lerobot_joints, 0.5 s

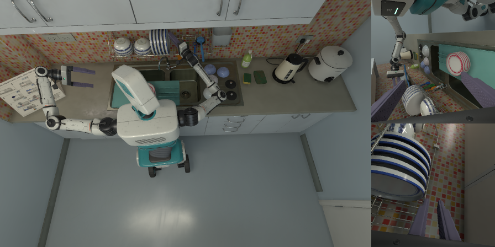R joints 53 48 -36 103 48 -20 101, 675 -183 439, 85 50 14, -20 6 98, 20. L joints 91 82 -65 79 147 -102 23, 402 362 398, 8 -86 -50, -5 50 -86, 128. Torso joints 367. Base. Camera -391 -174 1350, 39 -3 -92, -12 -99 -2
{"right_j1.pos": 52.9, "right_j2.pos": 48.4, "right_j3.pos": -36.5, "right_j4.pos": 102.8, "right_j5.pos": 47.7, "right_j6.pos": -20.2, "right_j7.pos": 100.9, "right_grip.pos": 15, "left_j1.pos": 90.8, "left_j2.pos": 81.7, "left_j3.pos": -64.6, "left_j4.pos": 78.8, "left_j5.pos": 146.6, "left_j6.pos": -101.7, "left_j7.pos": 23.0, "left_grip.pos": 100, "t1.pos": 366.6, "forward.pos": 0.0, "left.pos": 0.0, "turn_left.pos": 0.0}

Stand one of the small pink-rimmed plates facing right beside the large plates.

{"right_j1.pos": 42.0, "right_j2.pos": 50.7, "right_j3.pos": -33.6, "right_j4.pos": 121.4, "right_j5.pos": 33.6, "right_j6.pos": -19.0, "right_j7.pos": 94.9, "right_grip.pos": 15, "left_j1.pos": 90.8, "left_j2.pos": 81.7, "left_j3.pos": -64.6, "left_j4.pos": 78.8, "left_j5.pos": 146.6, "left_j6.pos": -101.7, "left_j7.pos": 23.0, "left_grip.pos": 100, "t1.pos": 366.6, "forward.pos": -0.1, "left.pos": 0.0, "turn_left.pos": 0.0}
